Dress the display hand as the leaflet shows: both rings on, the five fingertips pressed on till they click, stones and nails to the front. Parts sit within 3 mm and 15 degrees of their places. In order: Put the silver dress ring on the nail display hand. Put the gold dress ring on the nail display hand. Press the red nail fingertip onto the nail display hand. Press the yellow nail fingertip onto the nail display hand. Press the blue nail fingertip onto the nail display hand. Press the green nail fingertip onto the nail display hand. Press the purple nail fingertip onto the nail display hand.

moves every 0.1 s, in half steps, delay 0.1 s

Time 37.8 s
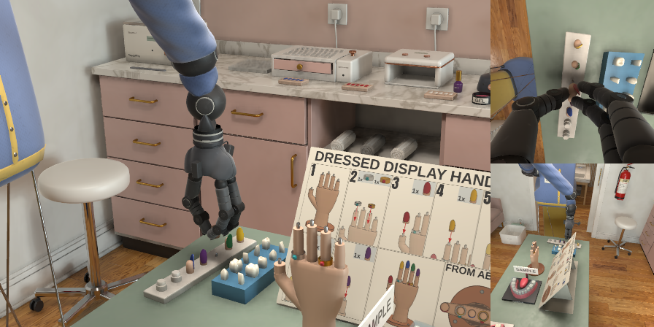C519 R478652605500600500584500446007t500484677i515518679m485509677e446491533

R501466494t500513495i500486495m500493497
R506452481501510492500t500517492i500483493m500490495
R511446467504524482500t500516493
R516446454509542471500i500482493m500496498
R519454446515556467500t500512495i500483494m500499500e454480412
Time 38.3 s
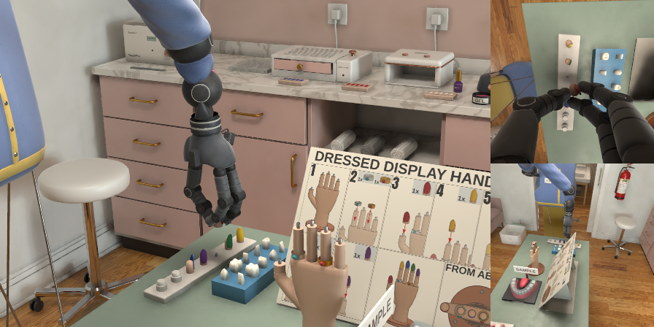C519 R480643600507600501579495439001t500487676i515519679m485501673e441485526

R521460442519562464500t500513494i500481493
R521464442521562464500t500515493i500480492m500497499
R521470442523562464500t500517492i500478491m500495498
R523472440525564464500t500518492i500477491
R524472434529568469500e466518431
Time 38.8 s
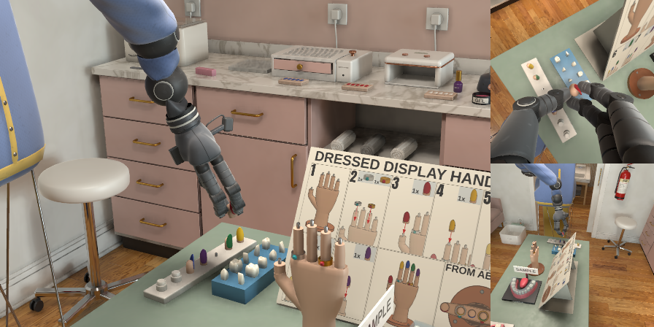C519 R487632583543590506526493404000t500487676i515519679m485500673e428484499

R530470427534570479500m500496498e462516433
R533470425532570499500e461504445
R536474429528568520500
R536474435523566532500t500515493i500478491m500497499
R533476441519562536500t500517492i500476490m500496498
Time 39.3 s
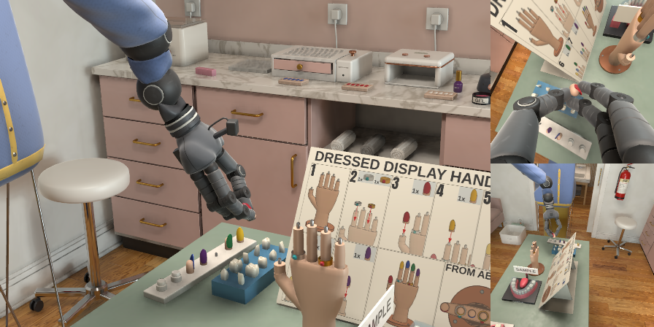C519 R496625563547588499463519409000t500487676i515519679m485500673e419484487

R533478441515562539500
R533480441512564539500e517508515
R533482441508562539500e528512526
R531484441505558538500e535518529
R531492441503544532500
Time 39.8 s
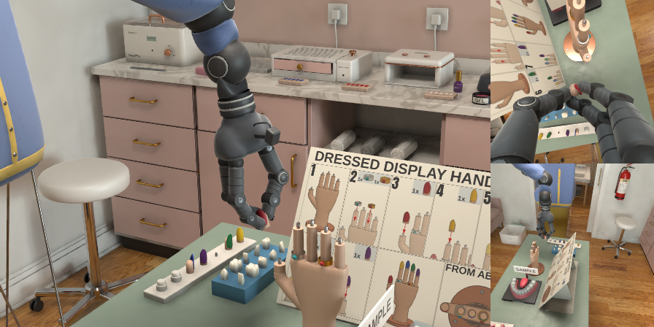C519 R504621546511599494415507447000t500487676i515519679m485499673e422486489

R527502447500530524500
R517514464499516514500
R509518483t500515494i500478491m500498499
R502512496t500509496i500482493m500502500
Rt500506498i500485495m500504502
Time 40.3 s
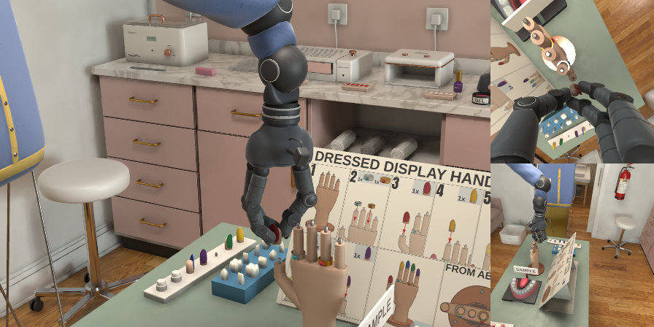C519 R509624535495600495406494465000t500487676i515519679m485500674e427491491

R498498504498500500500
R498498504
hold
R502504496500498498500
R503508490500498496500
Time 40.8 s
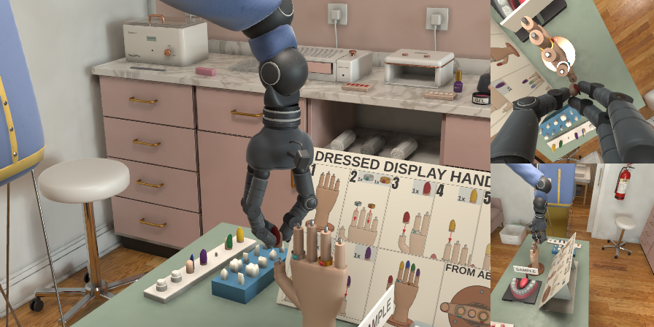C519 R509624536495600494407493465003t500486677i515518679m485503675e427491492

R501510490499498494500
R501512494
R500512498
R500510502
R500508502
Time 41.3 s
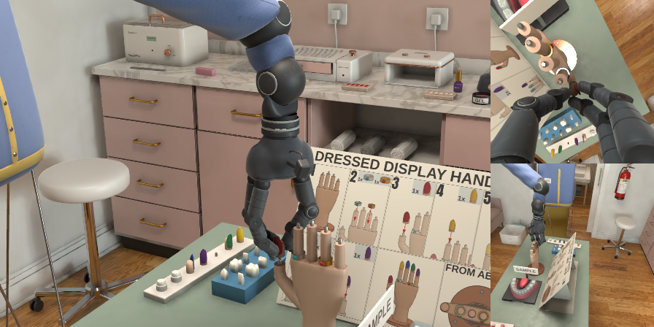C519 R510628533498600494407496464003t500486677i515518679m485503675e427493490

R498508502
R498508502t500509496i500485494m500500499
R498508504t500511495i500483493m500498498
Rt500513494i500482493m500497498
R498504502t500514493i500480492m500496498
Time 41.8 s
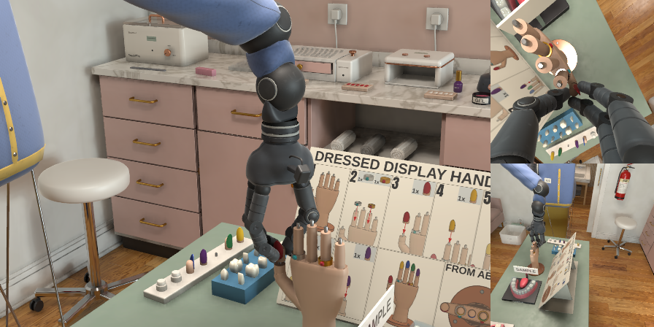C519 R510629533498600494407496464002t500486677i515518679m485502674e427494489

Rt500516493i500478491m500495498
Rt500518492i500476491m500494498
Ri500476490
R498506502t500517492
R498510502
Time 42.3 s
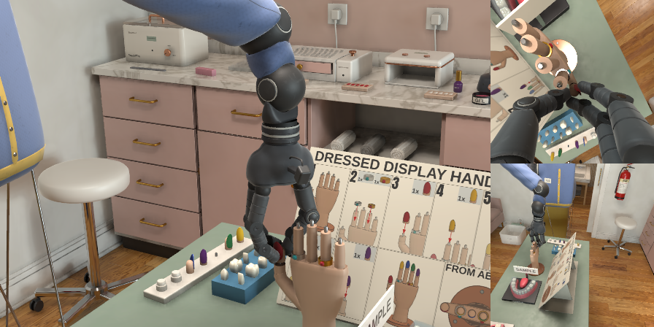C519 R510630533498600494407496464000t500487676i515519679m485499673e427494489

R498514502
R498514502
R496516502
R496514502
hold
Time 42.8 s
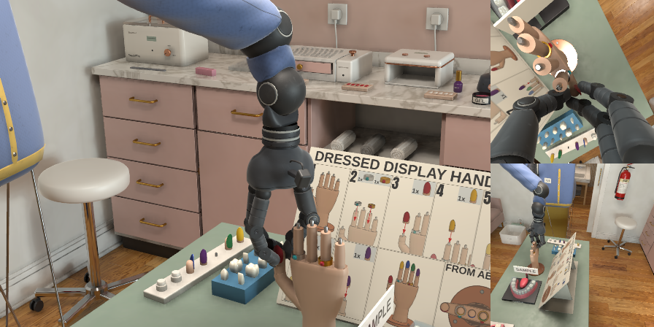C519 R510631533498600494407496464000t500487676i515519679m485499673e428495489

hold
R496502504
R496494504
R498494504
R498494504
Rt500511496i500479492m500500499
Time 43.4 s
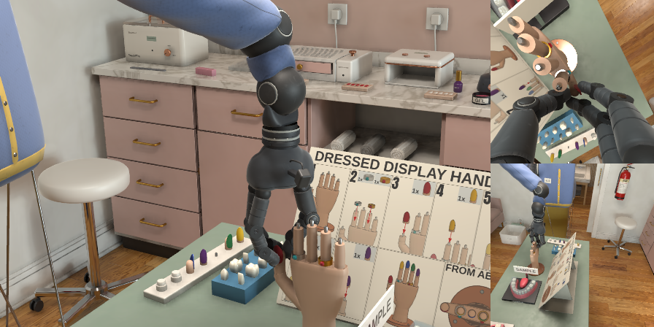C519 R510631533498600494407496464000t500487676i515519679m485499673e428495489

Rt500512495i500478491m500499499
Rt500516493i500476490m500497498
R498498502t500517492m500496498
R498500502t500513495i500481493m500497499
Rt500504499i500493498m500499500
Rt500499500i500501500m500501500
Rt500498500i500502500m500503500
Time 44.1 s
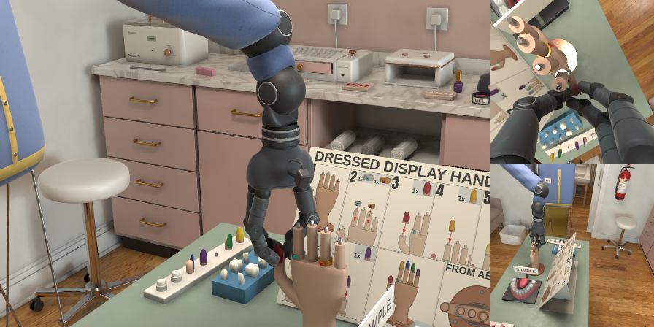C519 R510631533498600494407496464000t500486676i515519679m485499673e427495489

Rt500497500i500503500m500504500
Rt500496500i500504500m500505501
Rt500490500i500508499m500517503
Ri500505499m500518504
Rt500495500i500500499m500515503
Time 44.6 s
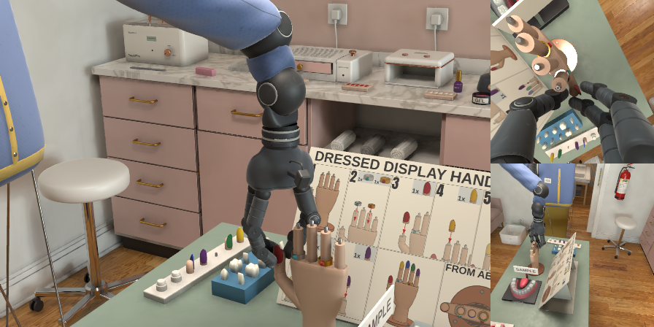C519 R510631533498600494407496464018t500478677i515526679m485511675e428495489

Ri500497500m500508502
Ri500497500m500504501
Rm500503501
hold
hold
R498482504
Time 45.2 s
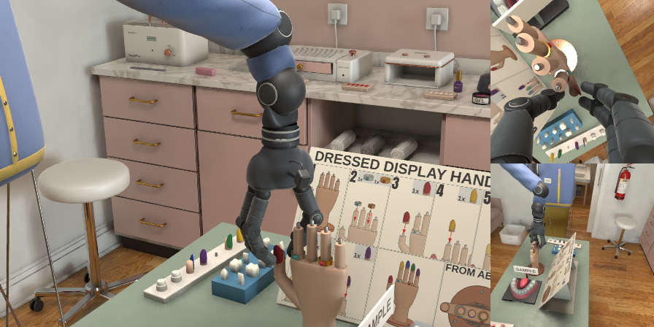C519 R510631533498600494407496464026t500475677i515524678m485523678e428495489

R498466504e495480508
R498454502e493474509
R499452506
R496452522500498498500
R490456545499496492500t500503500i500496500m500497500
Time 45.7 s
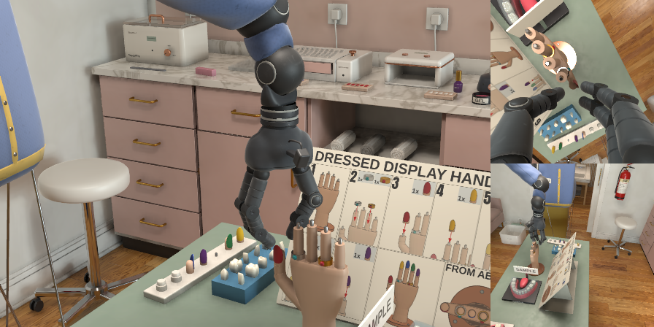C519 R510621534499600494407497463026t500475677i515524678m485523678e425488490

R483474576498488478500t500505499i500496499m500496499
R475498599497480464500t500503500i500497500m500497500
R470514609498474454500t500505499i500495499m500495499
R470522611500470450500t500500501i500499500m500500501e493508485
R470526611501468448500t500499500m500501500e505520492
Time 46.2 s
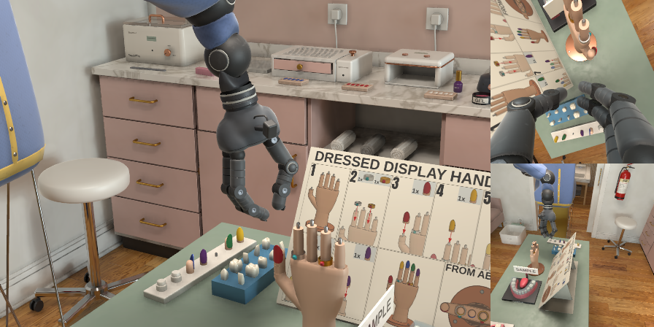C519 R504620558532595495419524447015t500481676i515519678m485518678e421485489

R470530609502468450500e518532498
R472532609501470462500t500499500
R473532607498470478500
R479530602495472507500
R483532598493474531500e548508568
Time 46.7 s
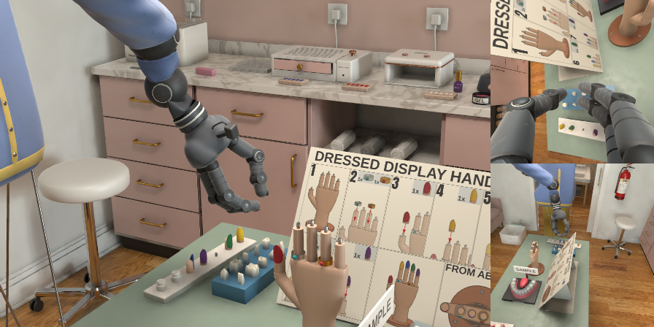C519 R498628584556583505444542429019t500479677i515519678m485520678e428491494

R486530594490474547500e549504580
R488528587490474551500e550512586
R489532581491476555500
R489534579491476555500
R489540579491476553500
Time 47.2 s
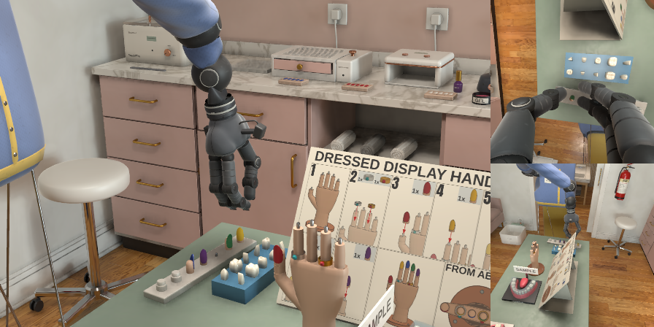C519 R493638608509599505451509413019t500479677i515519678m485520678e445495523

R491544575490478551500
R492550567494484541500
R491550555494490527500
R493542531497496512500
R495528512
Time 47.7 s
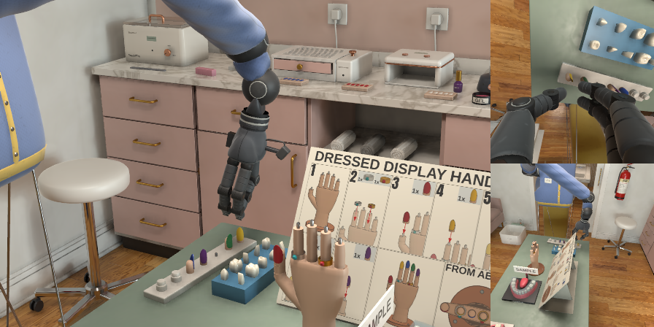C519 R491651624478597498463489407019t500479677i515519678m485520678e456508549

R496514500500500500500
hold
hold
hold
R500506502
R500516502500502500500
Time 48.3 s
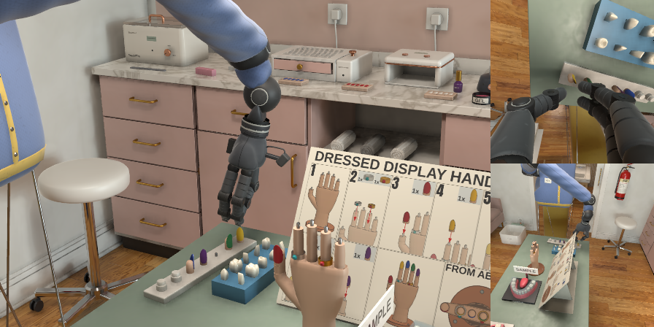C519 R491653624478597498464489407019t500479677i515519678m485520678e456509549

R500526500e509536491
R500530500500502500500e510550481
R498530500e511550489
R496528500e508534499
R498520502
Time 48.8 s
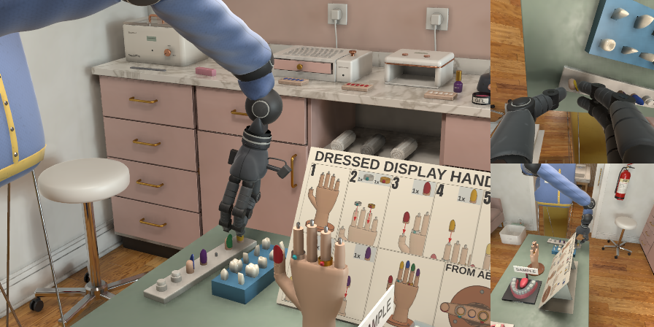C519 R491661624477597498462489408019t500479677i515519678m485520678e459519548

R498512502
hold
R498500500
Rt500504500i500496500m500496500
Rt500505500
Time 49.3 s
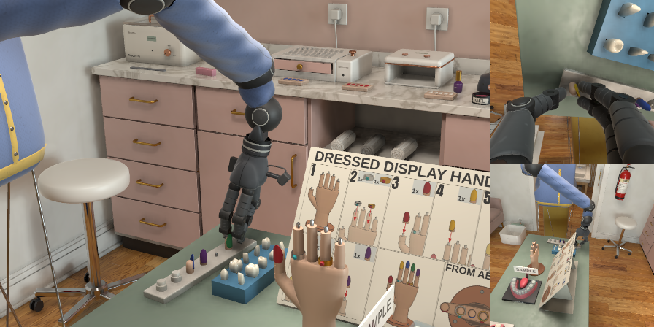C519 R491663624477597498462489408018t500479677i515519678m485520678e459521548

Rt500505500i500496500m500495500
Rt500505500i500500501m500495500
Rt500505500i500501500m500495500
Rt500499500m500495500
Rt500498500m500495500
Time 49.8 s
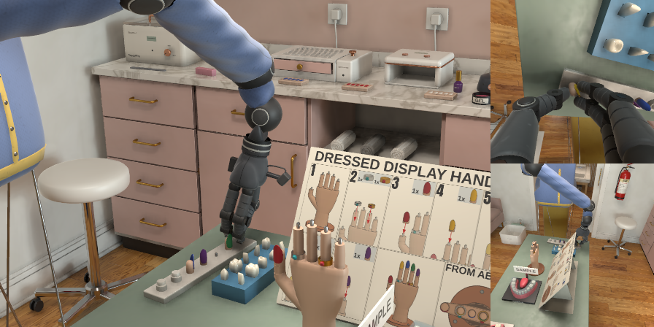C519 R491663624477597498462489408008t500485677i515519679m485512678e459521548

Rm500495500
Rt500502499i500498499m500500499
Rt500506498i500496499m500499499
hold
hold
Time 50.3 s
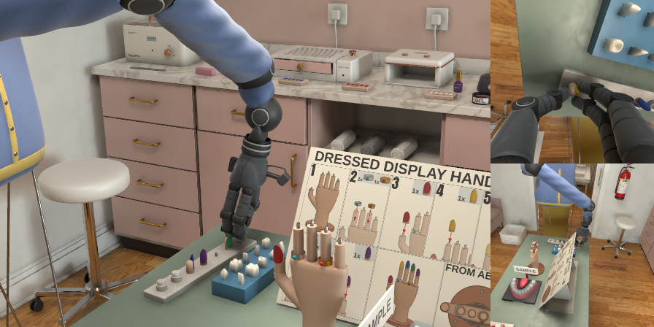C519 R491663624477597498462489408005t500486676i515518678m485509677e459521548

R498492502t500503499i500496499
R498484502
R498474500
R498468500
R498464500
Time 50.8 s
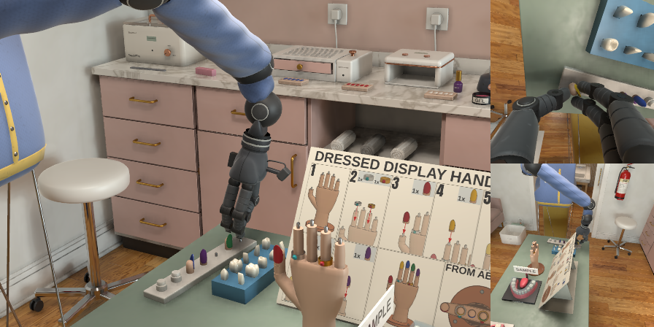C519 R491659624477597498462489408005t500486676i515518678m485509677e458518547

R500462500
R500468500
R498476500
hold
R498494502
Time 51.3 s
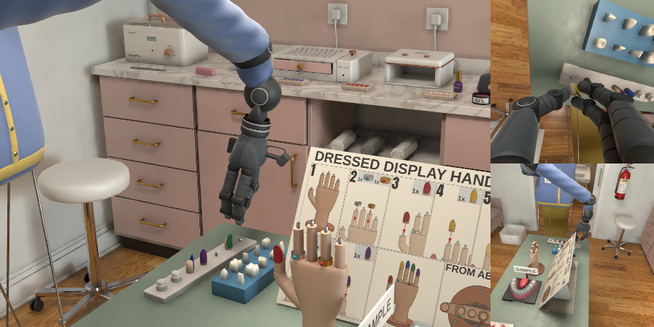C519 R491652624477597498462489408005t500486676i515518678m485509677e457513546

hold
hold
R500482498t500504499i500494498m500498500
R501464490500502498500t500510496i500489496m500493497
R506450473501504490500t500517492i500483493m500488494
R508446455504506482500t500518491i500482492m500489494
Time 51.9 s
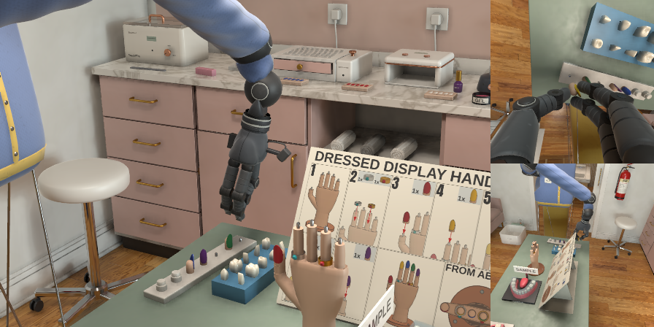C519 R491647622479598498461490408001t500487676i515518678m485504676e455509542

R510444437505510467500t500517492i500480492
R512446427508514455500m500494498
R513446421510518449500e436454373
R513450421510520449500
R513454423508520449500
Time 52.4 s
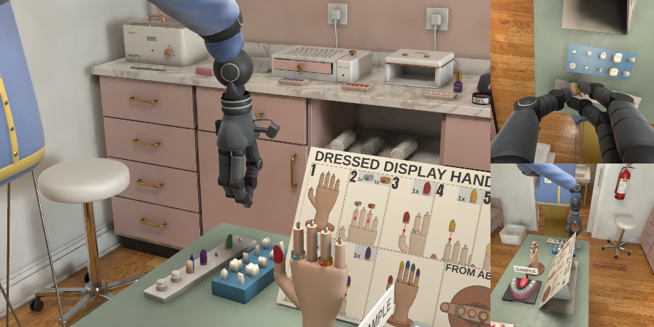C519 R496634604515599505451512414000t500489675i515518678m485500674e441496512

R515458422508520449500
R517458420508520449500
R519458416506520455500
R520456414506520475500e446492431
R526456411504520498500e447480444
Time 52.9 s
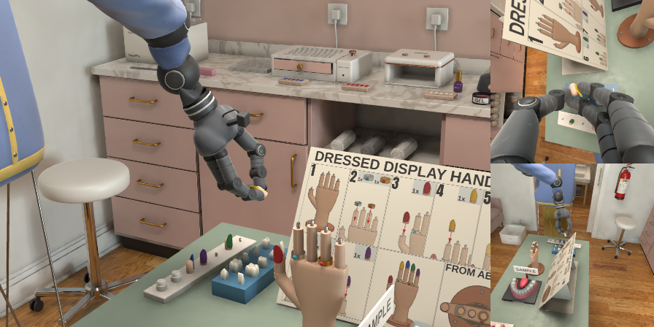C519 R502622582555583505447540425000t500489675i515518678m485500674e425492488

R529456415502520522500
R529458417502520540500
R529458421502518550500
R529460421503518554500
R529460421503518556500
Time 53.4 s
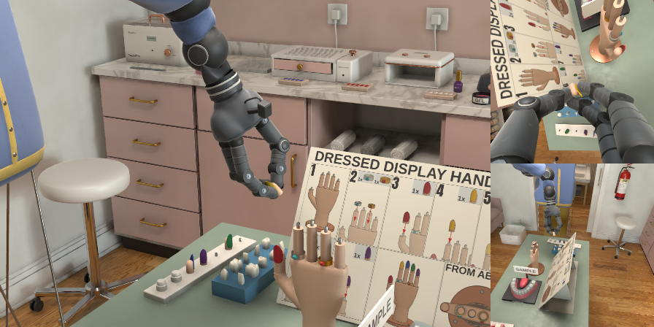C519 R509611558531595500426524438000t500489675i515518678m485500674e419486485

R529464423501518556500
R529468421501518556500
R528474425503516552500e569504594
R524482432502510540500e563502595
R521490440500506526500t500516493i500479491e552498590
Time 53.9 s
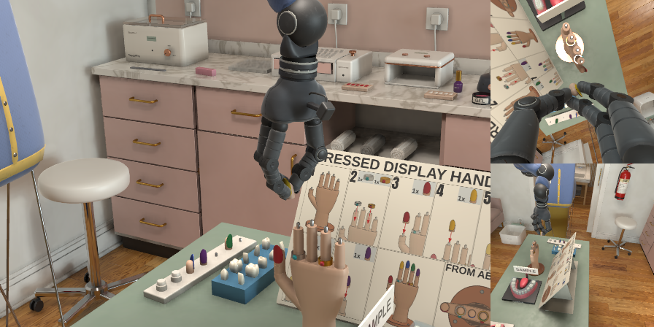C519 R515604538487599502414490449000t500489675i515518678m485500674e428485498

R512506457499504514500e536504561
R506514477e523514528
R501512494e515516511
R500504500e511510509
Re509508507
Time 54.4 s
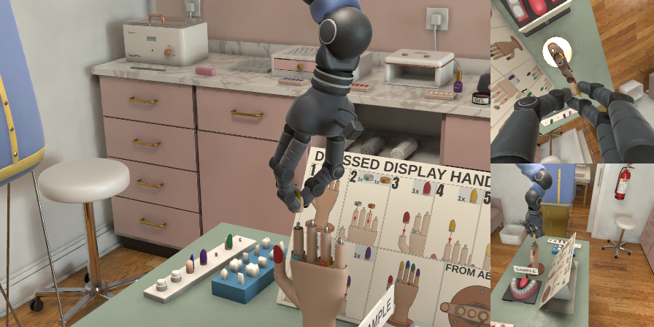C519 R518606528475597503415479452000t500489676i515518678m485500674e434485509

hold
hold
R496504502504496498500
R494510503506494495500
R494512503506496497500
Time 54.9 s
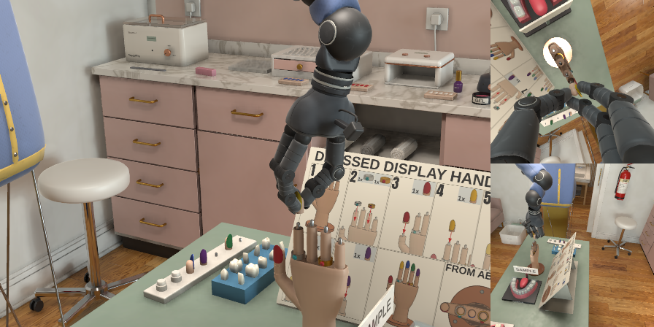C519 R518607528476597504416481450000t500489676i515518678m485500674e433486506

R496512504
R500512504
R500510504
R498506504
R496506502
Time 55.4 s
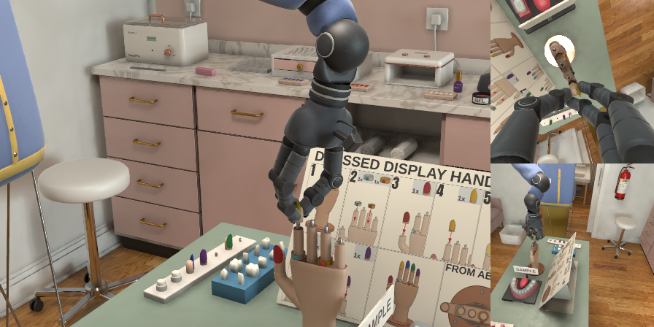C519 R518611528476597506416482449000t500489676i515517678m485500674e434488505

R498506502
R500506504
R500504504
hold
hold
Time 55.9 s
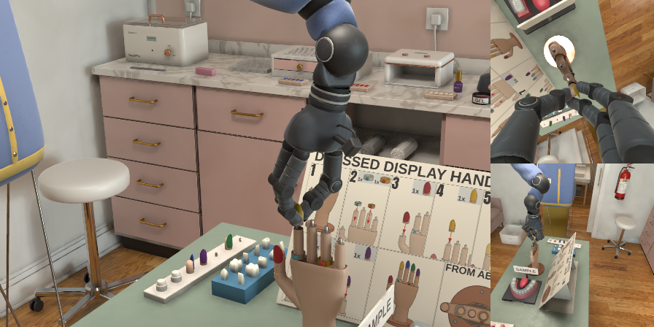C519 R518612528476597505416482449000t500490675i515515677m485500674e434489504

hold
R498504504
R496508504
R496510502
R496512502
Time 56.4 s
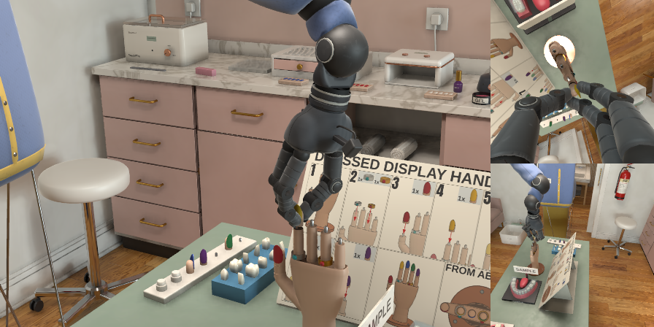C519 R518612528476597505416482449000t500490675i515517677m485500674e434489504

R498514502
R496514502
R496510502
Ri500478491m500494497
hold
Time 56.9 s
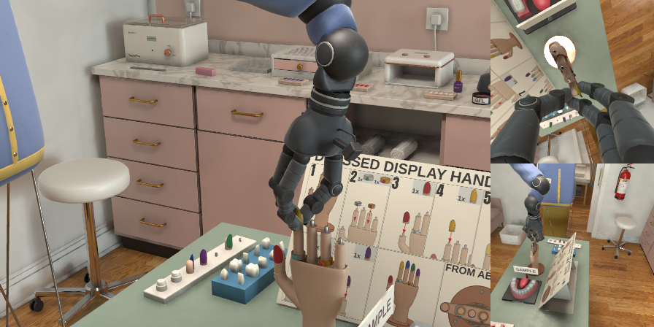C519 R518613528477597505416483449000t500490675i515518678m485500674e434490504

hold
R496500502
R496492502
R496492502500500500500
hold
hold
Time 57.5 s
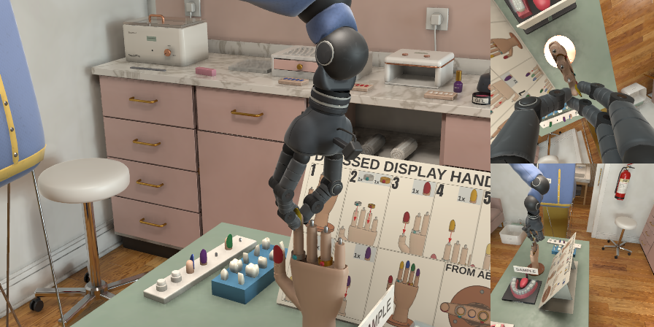C519 R518613528477597506416483448000t500489676i515518678m485500674e434489504

R496496502
R498498504t500512495i500483494m500496498
R498500504t500504498i500494498m500499499
Rt500499500i500501500m500501500
Rt500498500i500502500m500502500
Rt500497500i500503500m500504500
R498498502t500496500i500504499m500505500
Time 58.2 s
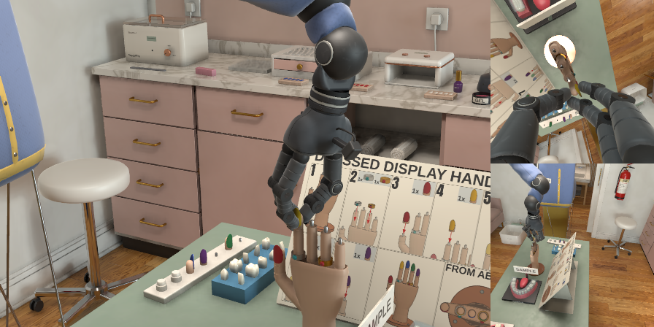C519 R518613528477597506416483448003t500486676i515520678m485502674e434490504

R498498502t500490500i500508499m500515502
Ri500506500m500516503
Ri500501500m500513503
Ri500497501m500507502
Ri500495500m500504501
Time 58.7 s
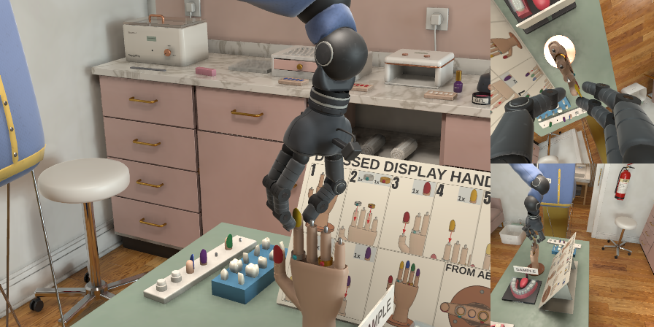C519 R518613528477597506416483449023t500476676i515525678m485519677e434490504

hold
Ri500498500
hold
hold
R498482502
R498466502
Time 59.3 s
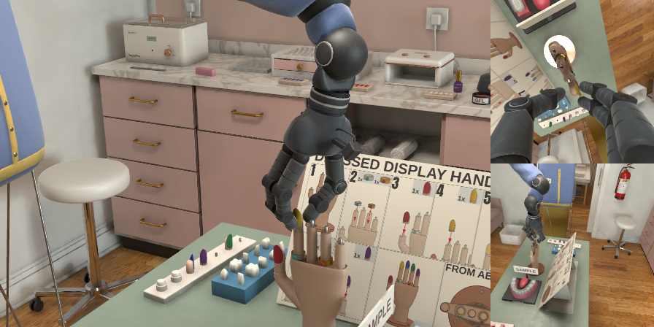C519 R518612528476597506416483449023t500476676i515522678m485521678e434489504

R498458504
R497460506
R489458515500500498500
R478458528497502494500t500502500i500498500m500499500
R466478541494506482500t500503499i500497499m500498499
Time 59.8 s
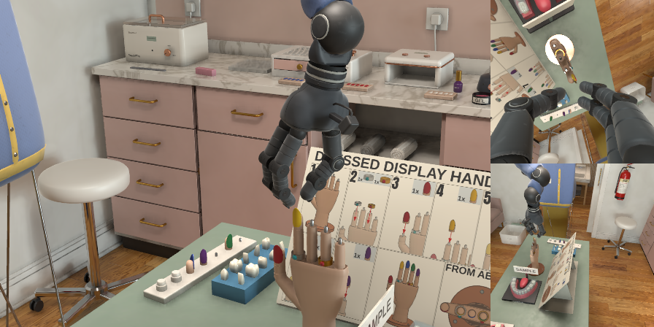C519 R516601531479598505415484449022t500477676i515522678m485521678e429482503

R454504550493508470500t500502500i500499500m500499500
R451518555492512461500t500503499i500497499m500497499
R449526561494518452500t500500501i500499500m500500501
R448534565497520448500t500505499i500495499m500496499e443518421
R448538565501520446500t500500501i500500501m500500501
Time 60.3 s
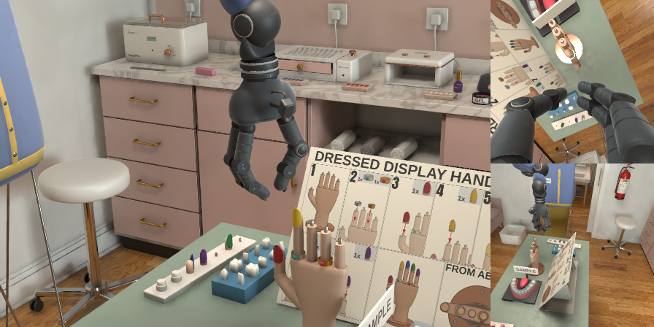C519 R505606543511599499409510459017t500479676i515519677m485519678e416481485

R448542565503520446500t500498501i500502501m500501501
R447544561507520447500t500497501m500502501
R447546563512520455500e510544481
R444552569515520471500e532544503
R440558576519522490500e548542522
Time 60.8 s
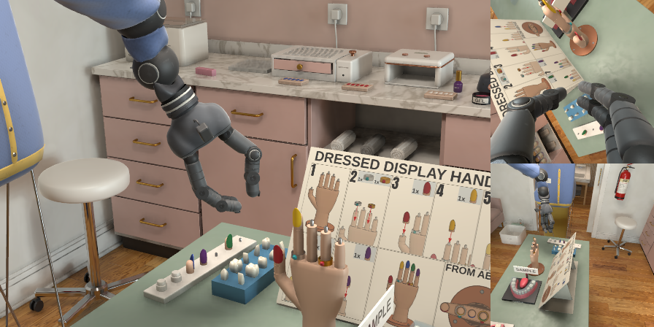C519 R491619561554584499417553481019t500479677i515520678m485520678e414490476

R445560577520522518500
R448560575517524539500
R450560573514524549500
R450562571511526553500e563538559
R454564566505524552500e566544566
